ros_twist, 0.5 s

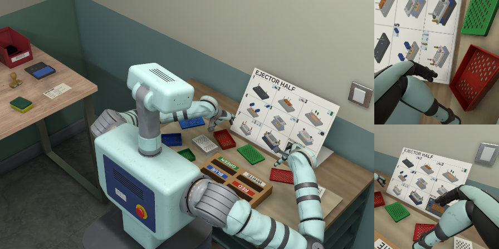R 487 -158 208, 4 61 -79, 98 11 13, 78, tips 13 -7 104, 18 82 106, 3 86 105. L 598 228 75, 18 39 -90, -90 43 0, 80, tips 13 7 104, 18 -86 105, 3 -86 105. Base. Camera -638 -813 1353, 55 56 -62, 70 -71 -2

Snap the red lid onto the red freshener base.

right_twist: {linear: {x: 0.000, y: 0.001, z: 0.000}, angular: {x: 0.00, y: 0.00, z: 0.00}}
right_gripper: {position: 0.079}
right_thumb: {thumb_x: 0.000, thumb_y: 0.000, thumb_z: 0.000}
right_index: {index_x: 0.000, index_y: 0.000, index_z: 0.000}
right_middle: {middle_x: 0.000, middle_y: 0.000, middle_z: 0.000}
left_twist: {linear: {x: -0.001, y: -0.008, z: -0.006}, angular: {x: 0.00, y: 0.00, z: 0.00}}
left_gripper: {position: 0.080}
left_thumb: {thumb_x: 0.000, thumb_y: 0.000, thumb_z: 0.000}
left_index: {index_x: 0.000, index_y: 0.000, index_z: 0.000}
left_middle: {middle_x: 0.000, middle_y: 0.000, middle_z: 0.000}
cmd_vel: {linear: {x: 0.000, y: 0.000}, angular: {z: 0.000}}
